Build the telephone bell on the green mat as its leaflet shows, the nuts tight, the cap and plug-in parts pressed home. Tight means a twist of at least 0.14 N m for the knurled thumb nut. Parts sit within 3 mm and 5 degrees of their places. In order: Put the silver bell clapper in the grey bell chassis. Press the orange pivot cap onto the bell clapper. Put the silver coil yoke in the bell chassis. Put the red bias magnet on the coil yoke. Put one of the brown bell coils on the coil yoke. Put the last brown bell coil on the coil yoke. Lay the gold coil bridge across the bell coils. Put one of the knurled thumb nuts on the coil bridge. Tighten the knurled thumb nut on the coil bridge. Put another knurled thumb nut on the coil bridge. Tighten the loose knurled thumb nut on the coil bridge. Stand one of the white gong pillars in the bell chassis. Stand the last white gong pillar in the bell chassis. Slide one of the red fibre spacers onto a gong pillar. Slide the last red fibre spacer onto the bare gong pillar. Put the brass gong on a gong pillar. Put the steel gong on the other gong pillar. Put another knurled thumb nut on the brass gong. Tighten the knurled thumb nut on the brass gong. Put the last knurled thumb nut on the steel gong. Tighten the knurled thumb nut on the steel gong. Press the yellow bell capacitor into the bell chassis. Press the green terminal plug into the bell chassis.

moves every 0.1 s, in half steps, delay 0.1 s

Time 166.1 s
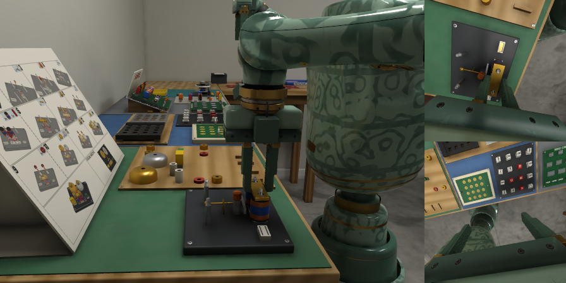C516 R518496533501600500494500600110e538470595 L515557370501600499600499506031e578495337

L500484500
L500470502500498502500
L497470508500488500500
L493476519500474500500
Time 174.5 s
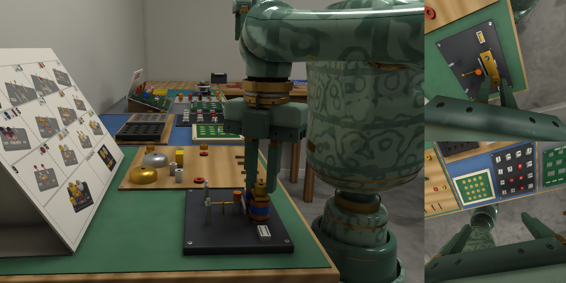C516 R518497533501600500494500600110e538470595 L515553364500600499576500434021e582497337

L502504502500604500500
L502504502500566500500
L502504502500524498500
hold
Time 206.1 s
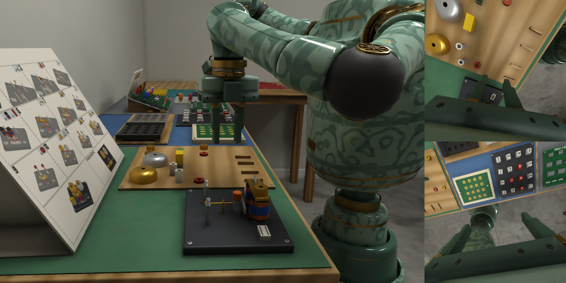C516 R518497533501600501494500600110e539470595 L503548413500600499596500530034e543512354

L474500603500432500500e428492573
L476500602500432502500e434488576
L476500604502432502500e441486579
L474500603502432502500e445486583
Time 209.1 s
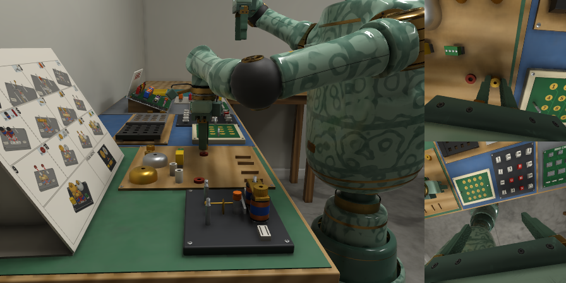C516 R518497533501600500494500600110e538471595 L490567464500600500511500599021e515517397

L504472487500496502500
L509452466500488500500
L517438447500482498500
L522434428500476498500
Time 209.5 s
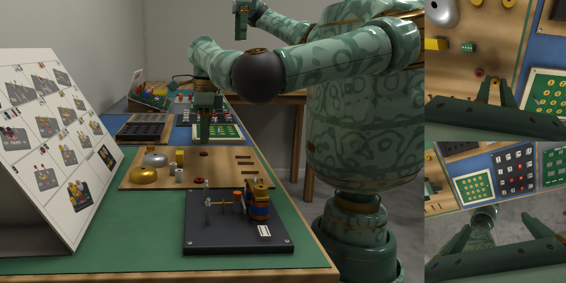C516 R518497533501600500494500600110e538471595 L492558457499600500502500600021e516512390

L524440416498472498500
L525456408498470498500
L527476407500468498500
L525490408500468500500
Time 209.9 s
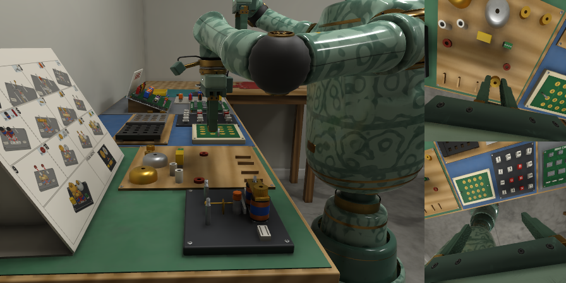C516 R518497533501600500494500600110e538471595 L497549441500600500484500599021e521507377

L526496410498470500500
L526498410498470498500
L526500410500468498500
L526500410500468500500e572506437
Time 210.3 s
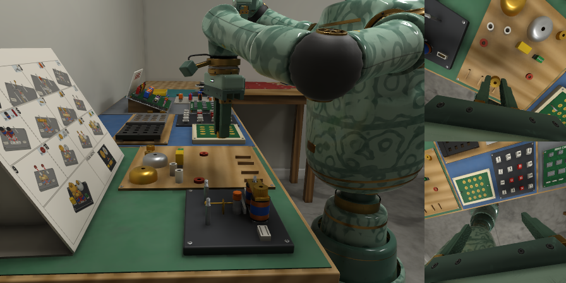C516 R518497533501600500494500600110e538471595 L502548422500600500461500592021e533507361

L525500408500470500500
L526500410500470498500
L526500411498470498500
L526500411498470500500
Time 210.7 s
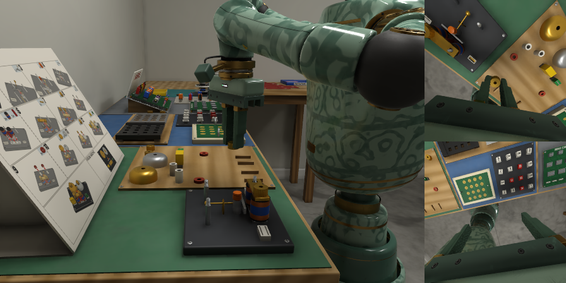C516 R518496533501600500494500600110e538471595 L508548399500600500439500579021e554507345

L526498411500470500500
L524498416500472500500
L522500424498474500500
L515506447498482498500
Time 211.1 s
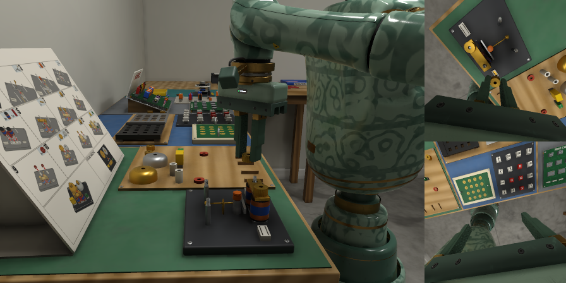C516 R518496533501600500494500600110e538471595 L513548383500600500425500566021e567504340

L508512469500488498500
L504510483500494500500
L503504493
hold
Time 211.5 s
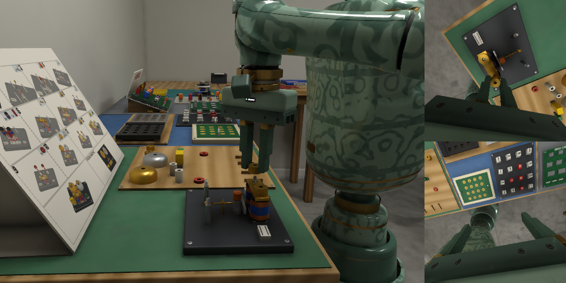C516 R518497533501600500494500600110e538471595 L514550376500600500420500560021e575502338

hold
hold
L500502500
L500506500
L500510500
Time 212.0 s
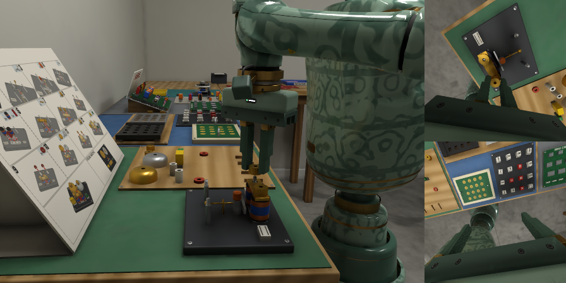C516 R518497533501600500494500600110e538471595 L514551376500600500420500560021e575502338

L500512500
L500510500
L502508500
L502504500
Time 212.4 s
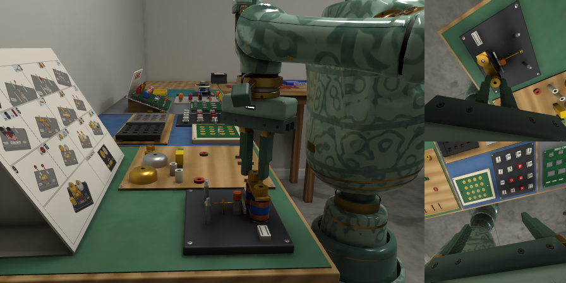C516 R518496533501600500494500600110e538471595 L514553376500600500420500560021e575502338

hold
hold
L500504500500542500500
L500504500500584500500
L500504500500602500500
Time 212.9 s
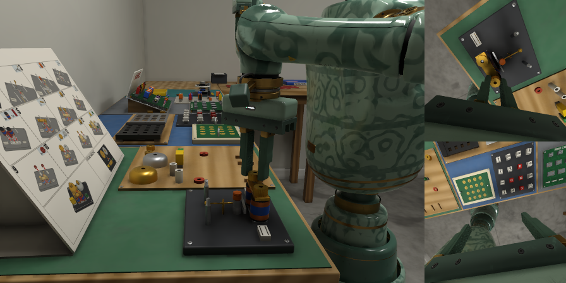C516 R518497533501600500494500600110e538471595 L514553376500600500427500569021e575502338

L502504500500604500500
L502504500500602500500
L502504498500602500500
L502504498500604500500
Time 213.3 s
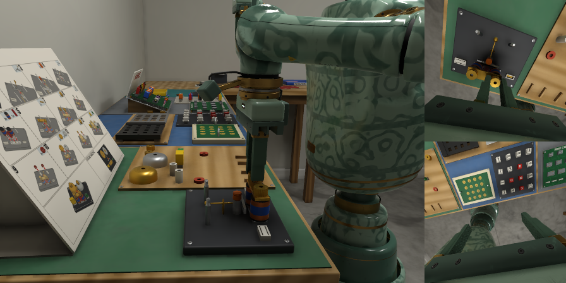C516 R518497533501600500494500600110e538471595 L514553377500600500504500600021e575502338

L502504498500604500500
L502504498498604500500
L500504498498602500500
L500504498500602498500
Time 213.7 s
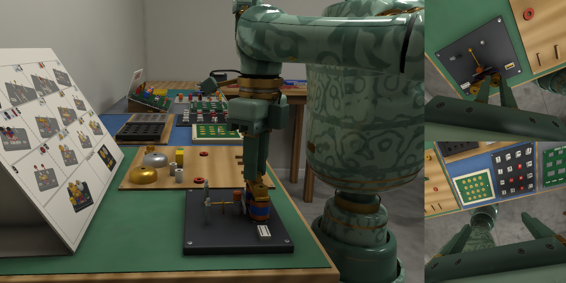C516 R518497533501600500494500600110e538471595 L514553377500600499573501569021e575502338

L500504498500604498500
L500504498500604500500
L500504498500604500500
L499504496500604500500
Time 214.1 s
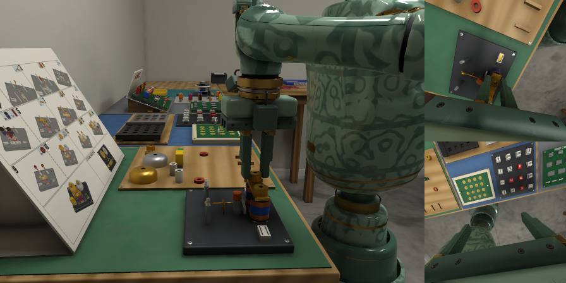C516 R518497533501600500494500600110e538471595 L514553377500600500600500499021e575501338

L499504496500602500500
L499504496498602500500
L500504498498604500500
L500504498500604500500
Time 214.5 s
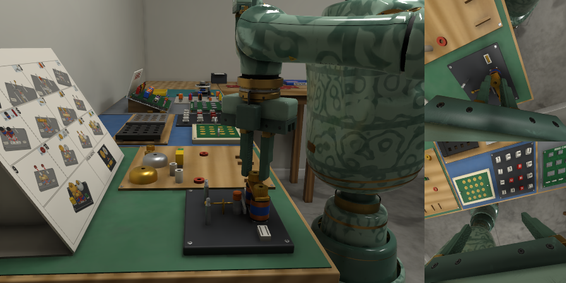C516 R518497533501600500494500600110e538471595 L514553377500600500572500430021e575501338

L500504498500596500500
L500504498500560500500
L498504498500522500500
hold
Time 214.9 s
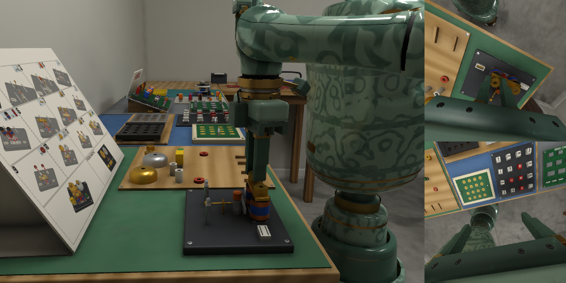C516 R518497533501600500494500600110e538471595 L514553377500600500526500403021e575501338

hold
L500500500
hold
hold
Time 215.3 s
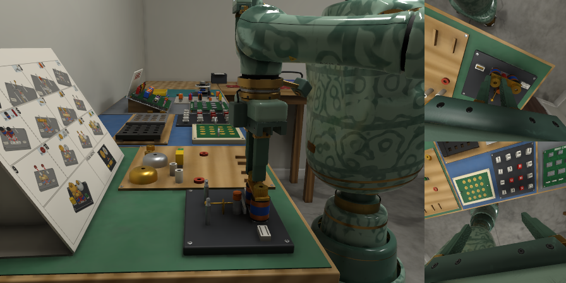C516 R518496533501600500494500600110e538471595 L514553377500600500524500403021e575501338

hold
L500500500500500500510
L500500500500500500508
L500500500500498500500
L500500500500464500500
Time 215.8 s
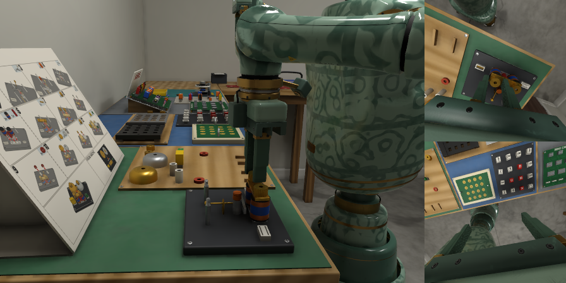C516 R518496533501600500494500600110e538471595 L514554377501600500525500403029e575501338

L500502498498420500500
L500502498498396500500
L500500500500392502500
L502498502500390502500
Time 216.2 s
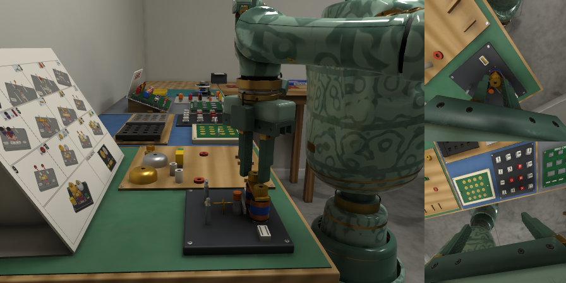C516 R518497533501600500494500600110e538471595 L514554376500600499581499441029e575501338

L502498500500390500500
L500500500502390500500
L500500500500390500500
L502498500500390500500
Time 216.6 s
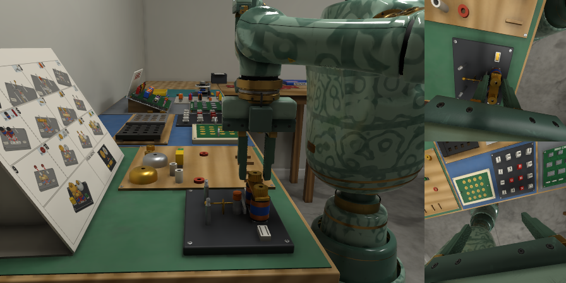C516 R518497533501600500494500600110e538471595 L514554376500600500600500509029e575502338

L502498500500390502500
L500498500500390500500
L500500500500390500500
L500500500500390500500
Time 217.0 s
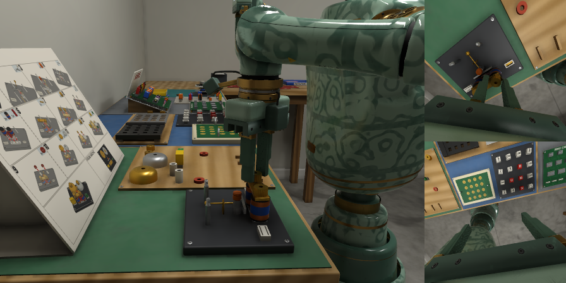C516 R518496533501600500494500600110e538471595 L514554376500600500561500579029e575503338

L502498500500390500500
L502498502500390500500
L500500502500392500500
L500500500500390500500e498494500
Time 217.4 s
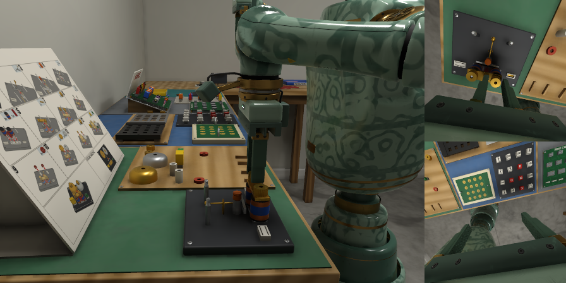C516 R518496533501600500494500600110e538471595 L514554377500600500473500596029e575504338

L500498500500390500500
L500498500500390500500
L502500500500390500500
L502498500500390500500
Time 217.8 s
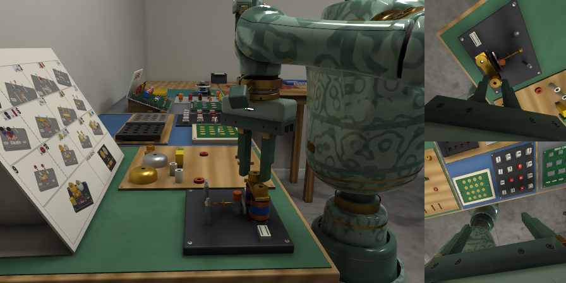C516 R518496533501600500494500600110e538471595 L514554376500600500411500545029e575504338

L502498500500390500500
L500500500500392500500
L500500500500392500500
L502498500500390500500
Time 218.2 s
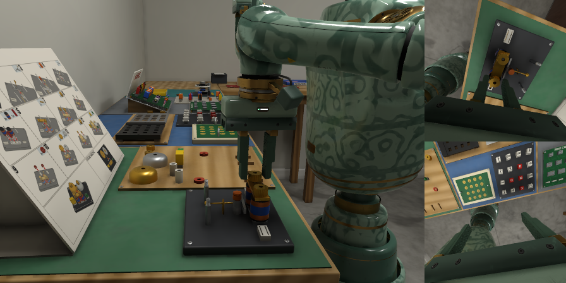C516 R518497533501600500494500600110e538471595 L514554376500600500406500465029e575505338

L502498500500390500500
L500498500500390500500
L500500500500392500500
L500500502500428500500
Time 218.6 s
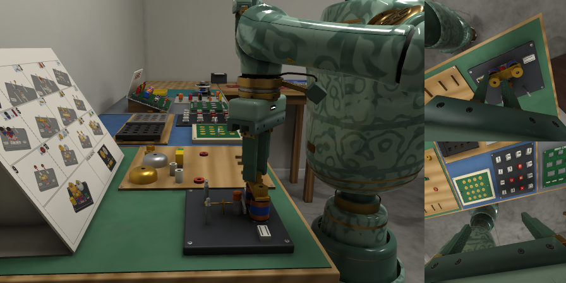C516 R518497533501600500494500600110e538471595 L514553376500600499462499408029e575506338

L500500502500472500500
hold
L502498500500500500488
hold
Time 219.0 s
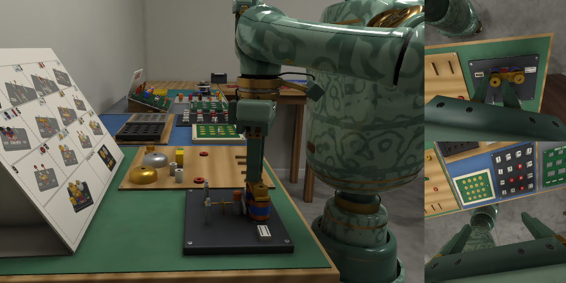C516 R518497533501600500494500600110e538471595 L514553377500600499474499404021e575507338

hold
hold
L500498498500504500496
L500500498500538500500
L500500498500580500500
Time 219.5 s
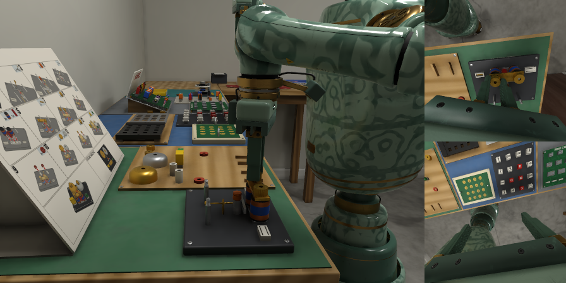C516 R518497533501600500494500600110e538471595 L514553377500600499469499405021e575507338

L500500498500604500500
L500500498500610500500
L500500498500612500500
L500500498500612500500
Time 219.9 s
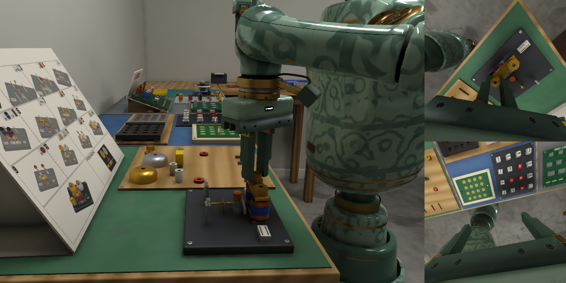C516 R518497533501600500494500600110e538471595 L514553377500600500412500452021e575506338

L500500498500612500500
L500500498500612500500
L500500498500612502500
L500500498500612502500
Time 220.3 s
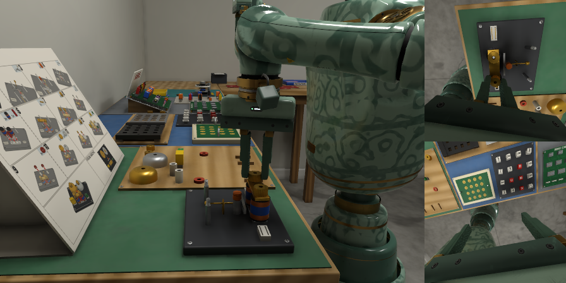C516 R518497533501600500494500600110e538471595 L514554377500600500409500542021e575504338

L500500498498610500500
L500500498498610500500
L500500498500610502500
L500500498500610502500
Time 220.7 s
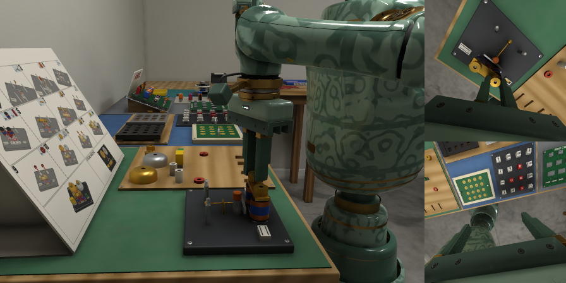C516 R518497533501600500494500600110e538471595 L514554377500600500470500595021e575504338

L500500498500612500500
L500500498500612500500
L500500498500610500500
L500500498500610502500
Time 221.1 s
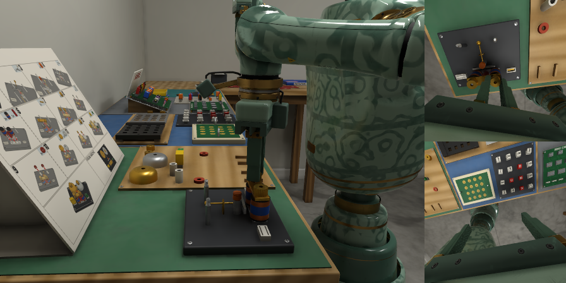C516 R518497533501600500494500600110e538471595 L514554377501600500550500587021e575503338

L500500498500610502500
L500500498498612500500
L500500498498612500500
L500500498500610500500
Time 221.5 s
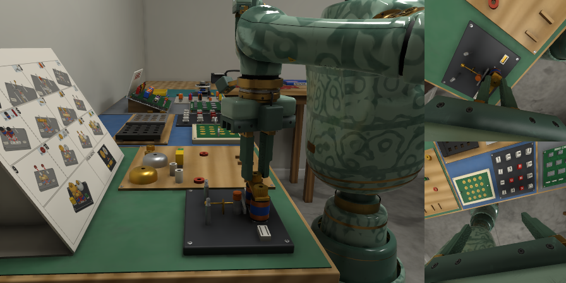C516 R518497533501600500494500600110e538471595 L514554377500600499598500522021e575502338

L500500498500610500500
L500500498500610500500
L500500498500610500500
L500500498500612500500
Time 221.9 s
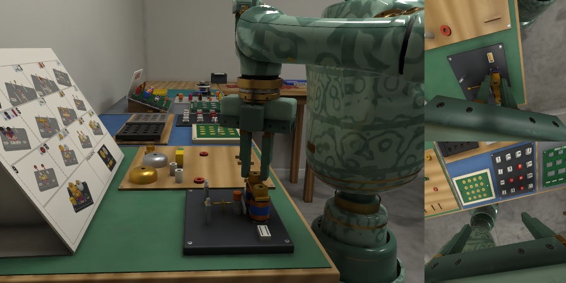C516 R518497533501600500494500600110e538471595 L514554377500600500588499452021e575502338

L500500498500612500500
L500500498500608500500
L500500498500572502500
L500500498498530502500
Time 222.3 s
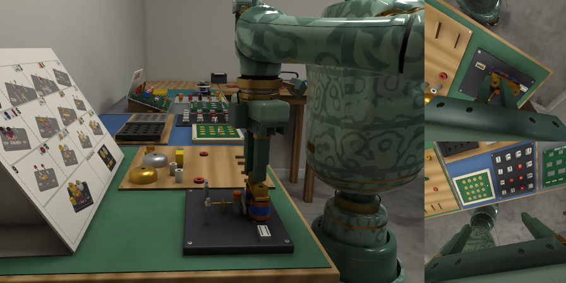C516 R518497533501600500494500600110e538471595 L514554377501600500528500404021e575502338

hold
L500500498500500500500
hold
L500500500500500500500
